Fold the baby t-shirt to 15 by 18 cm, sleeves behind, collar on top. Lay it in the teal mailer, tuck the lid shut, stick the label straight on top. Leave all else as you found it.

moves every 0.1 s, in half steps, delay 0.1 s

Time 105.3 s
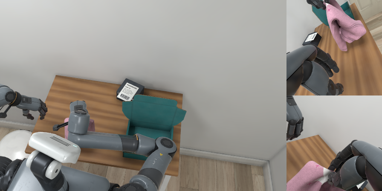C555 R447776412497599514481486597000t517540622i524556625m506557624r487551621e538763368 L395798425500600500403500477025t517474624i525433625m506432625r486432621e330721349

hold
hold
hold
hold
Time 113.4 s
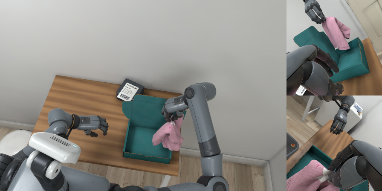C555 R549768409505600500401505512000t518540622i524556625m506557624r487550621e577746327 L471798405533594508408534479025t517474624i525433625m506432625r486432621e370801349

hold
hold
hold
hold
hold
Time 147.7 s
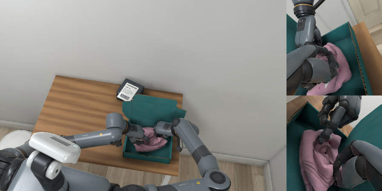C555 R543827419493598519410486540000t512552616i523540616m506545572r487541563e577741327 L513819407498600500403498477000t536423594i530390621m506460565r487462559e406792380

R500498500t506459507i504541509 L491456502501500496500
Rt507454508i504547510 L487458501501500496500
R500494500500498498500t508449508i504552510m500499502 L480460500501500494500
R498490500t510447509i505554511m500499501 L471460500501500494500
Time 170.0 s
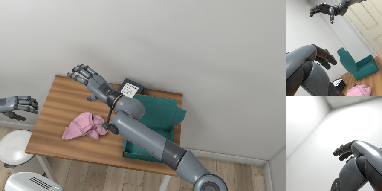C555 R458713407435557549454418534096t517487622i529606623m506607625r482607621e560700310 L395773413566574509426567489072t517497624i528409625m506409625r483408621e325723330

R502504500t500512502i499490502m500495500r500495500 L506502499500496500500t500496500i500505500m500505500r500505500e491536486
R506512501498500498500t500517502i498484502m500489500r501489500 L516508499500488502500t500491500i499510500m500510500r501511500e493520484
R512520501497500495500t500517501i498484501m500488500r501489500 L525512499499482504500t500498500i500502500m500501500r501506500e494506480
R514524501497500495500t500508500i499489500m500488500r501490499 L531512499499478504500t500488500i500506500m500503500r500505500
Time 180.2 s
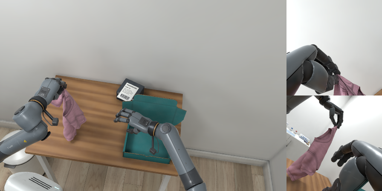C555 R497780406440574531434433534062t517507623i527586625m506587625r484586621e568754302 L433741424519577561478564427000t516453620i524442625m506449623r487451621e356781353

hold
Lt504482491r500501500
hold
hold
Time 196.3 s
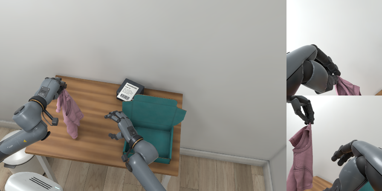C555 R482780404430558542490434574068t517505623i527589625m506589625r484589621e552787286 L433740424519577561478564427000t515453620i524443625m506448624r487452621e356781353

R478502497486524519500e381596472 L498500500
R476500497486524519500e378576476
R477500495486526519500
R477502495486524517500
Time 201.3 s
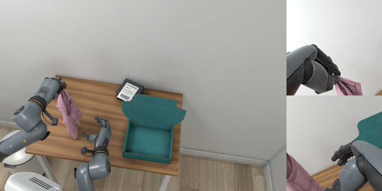C555 R462779402438543566565481574068t517505623i527589625m506589625r484589621e485808275 L433740424519577561478564427000t515453620i524443625m506448624r487452621e356781353

hold
hold
hold
hold
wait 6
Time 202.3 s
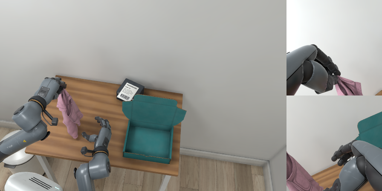C555 R462779402438543566565481574068t517505623i527589625m506589625r484589621e485808275 L433740424519577562478564427000t515453620i524443625m506448624r487452621e356781353

hold
hold
hold
hold
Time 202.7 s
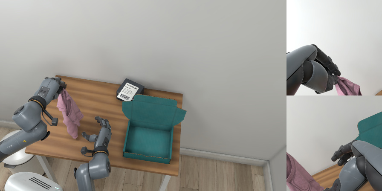C555 R462779402438543566565481574068t517505623i527589625m506589625r484589621e485808275 L433740424519577562478564427000t515453620i524443625m506448624r487452621e356781353

hold
hold
hold
hold
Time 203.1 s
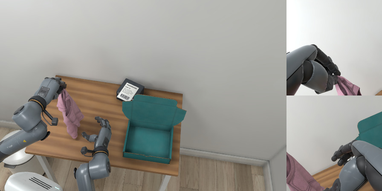C555 R462779402438543566565481574068t517505623i527589625m506589625r484589621e485808275 L433740424519577562478564427000t515453620i524443625m506448624r487452621e356781353

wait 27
L502500500500496500500
L504500501500490500500
L504498501500488500500
L506498501498488500500
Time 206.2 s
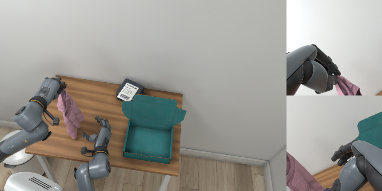C555 R462779402438543566565481574068t517505623i527589625m506589625r484589621e485808275 L433740424516576562481564426000t515453620i524443625m506448624r487452621e358781355

L506498501498486502500
L506500501500482502500
L506498499500482500500
L506498499500482500500
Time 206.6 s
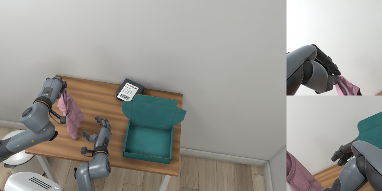C555 R462779402438543566565481574068t517505623i527589625m506589625r484589621e485808275 L434740425509577563489564424000t515453620i524443625m506448624r487452621e362780358

L508500502498480502500
L508498502498480502500
L508498502500480500500
L508498502500480500500
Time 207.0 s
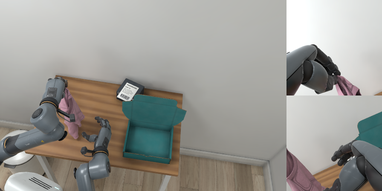C555 R462779402438543566565481574068t517505623i527589625m506589625r484589621e485808275 L436740425499578563501563422000t515453620i524443625m506448624r487452621e370777364

L506498501498478500500
L506498501498478500500
L508498502500480500500
L508498502500480502500
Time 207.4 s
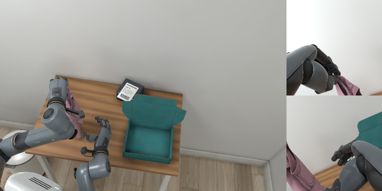C555 R462779402438543566565481574068t517505623i527589625m506589625r484589621e485808275 L437740425489578562514563423000t515453620i524443625m506448624r487452621e377775369

L507498504498480502500
L507498504498482500500e537496510
L508498502500484498500e559524492
L506498501500482500500e578542478
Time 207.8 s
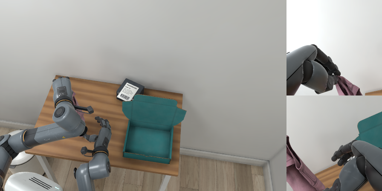C555 R462779402438543566565481574068t517505623i527589625m506589625r484589621e485807275 L438739426480578559525562426000t515453620i524443625m506448624r487452621e387775370

L504500501500484502500e568532480
L504500501500486502500e545514489
L502500502500486500500e536506494
L502500502500488500500e532506493
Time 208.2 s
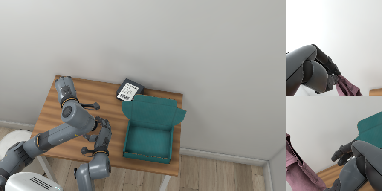C555 R463779402438543566565481574068t517505623i527589625m506589625r484589621e485807275 L439739426473579556534562429000t515453620i524443625m506448624r487452621e399780367

hold
hold
hold
hold
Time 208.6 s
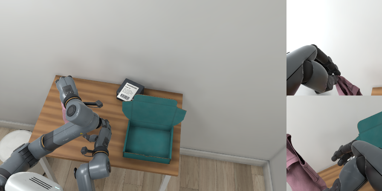C555 R462779402438543566565481574068t517505623i527589625m506589625r484589621e485807275 L439739426471579554536562430000t515453620i524443625m506448624r487452621e401780366

hold
hold
hold
hold
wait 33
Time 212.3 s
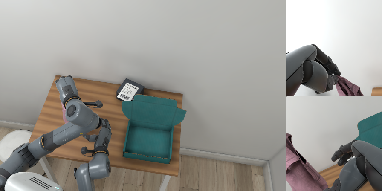C555 R462779402438543566565481574068t517505623i527589625m506589625r484589621e485807275 L439739426471579554536562430000t515453620i524443625m506448624r487452621e401780366

hold
hold
hold
hold
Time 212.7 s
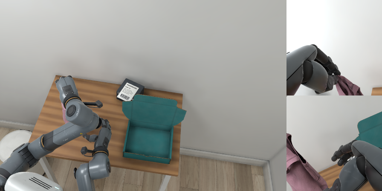C555 R462779402438543566565481574068t517505623i527589625m506589625r484589621e485807275 L439739426471579554536562430000t515453620i524443625m506448624r487452621e401780366

hold
hold
hold
hold
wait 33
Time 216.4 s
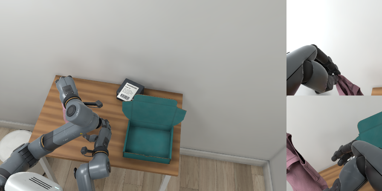C555 R462779402438543566565481574068t517505623i527589625m506589625r484589621e485807275 L439739426471579554536562430000t515453620i524443625m506448624r487452621e401780366

hold
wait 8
Re508502502
Re543508511
Re579510521
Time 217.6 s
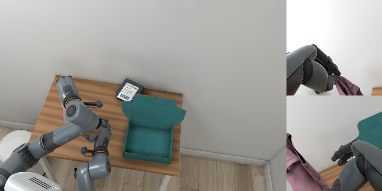C555 R462779402438543566565481574068t517505623i527589625m506589625r484589621e489808276 L439739426471579554536562430000t515453620i524443625m506448624r487452621e401780366

R500498500e596506529
Re597500533
Re597492535
R500498500e596484539
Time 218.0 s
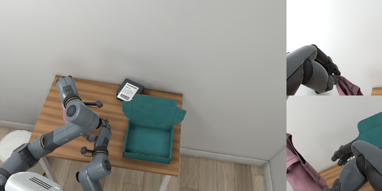C555 R462779402438544566565481574068t517505623i527589625m506589625r484589621e505809280 L439739426471579554536562430000t515453620i524443625m506448624r487452621e401780366

Re593476543
R500498500e591468544
Re586460545
Re582454548
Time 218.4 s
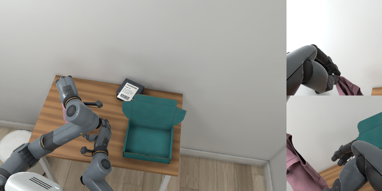C555 R462779402438544566565481574068t517505623i527589625m506589625r484589621e525804289 L439739426471579554536562430000t515453620i524443625m506448624r487452621e401780366

R497502503502500502500t500506500i500496500m500495500r500496500e555464537
R495510511503502507500e515488514
R490516516504502511500i500495500m500495500r500495500e488506497
R488520518505502515500t500505500i500495500m500495500r500495500
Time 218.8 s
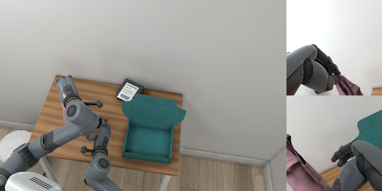C555 R461781404437539567567483572058t517510624i527585625m506584625r484585621e535798296 L439739426471579554536562430000t515453620i524443625m506448624r487452621e401780366

R488522520505502515500i500495500r500495500
R489524522506502518500t500505500i500497500m500498500
R487524524506504520500t500501500m500499500
R485522523506504520500t500504500i500497500m500498500
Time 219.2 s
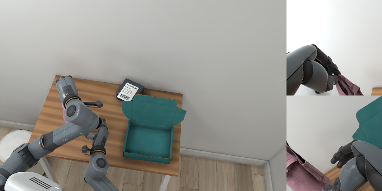C555 R458785409434528570570489570050t517514624i527580625m506581625r484581621e528802294 L439739426471579554536562430000t515453620i524443625m506448624r487452621e401780366

R485520523508504520500t500499500i500499500m500499500
R485520523507504522500e459514499
R483516523508504520500i500501500e462512504
R483512523506504518500
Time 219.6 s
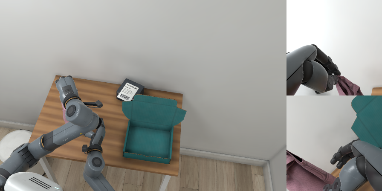C555 R455789415433513573573496568049t517514624i526579625m506579625r484581621e519805294 L439739426471579554536562430000t515453620i524443625m506448624r487452621e401780366

R483508521503502515500
R483504521
R484502519
R484502517
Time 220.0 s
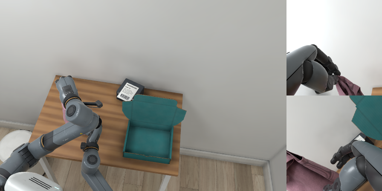C555 R451790419433507574574500567050t517513624i527580625m506579625r484581621e514806296 L439739426471579554536562430000t515453620i524443625m506448624r487452621e401780366

R486502515
R487500514
R487500512
R490500510
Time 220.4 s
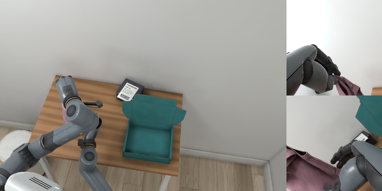C555 R448790422433508574574500567050t517513624i527580625m506579625r484581621e511806300 L439739426471579554536562430000t515453620i524443625m506448624r487452621e401780366

R492500507
R498500502
hold
hold
hold
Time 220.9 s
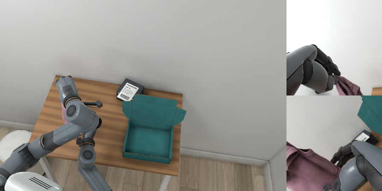C555 R447790423433508574574500567050t517513624i527580625m506579625r484581621e509805301 L439739426471579554536562430000t515453620i524443625m506448624r487452621e401780366

R500502502t500503500i500497500m500497500r500497500
R501502506t500509500i499492500m500491500r501491500
R502502509t500512500i499488500m500488500r501488500
R501502506t500511500i499489500m500489500r501488500
Rt500503500i499494500m500494500r501494500
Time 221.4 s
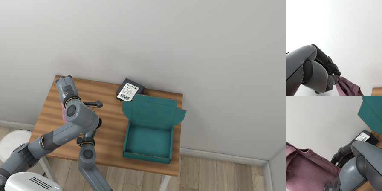C555 R447791425433508574574500567035t517520624i526572625m506572625r485573621e509805302 L439739426471579554536562430000t515453620i524443625m506448624r487452621e401780366

R500498500t500503500i500497500r500497500
Rt500503499i500497499m500498499r500497500
Rt501513497i499492498m500496499r501493500
R500500500t502520494i499488496m500493497
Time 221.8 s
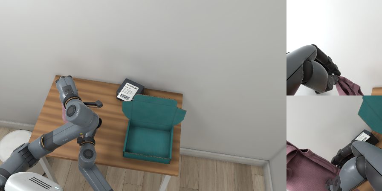C555 R447791425433508574574500567023t517526623i525566625m506566625r486566621e509805302 L439739426471579554536562430000t515453620i524443625m506448624r487452621e401780366

R500500502t503524491i499486495m500492497r500495499
Rt502518493i499489496m500493498r500496499
R498500502i499490497
Rt502515494m500495499
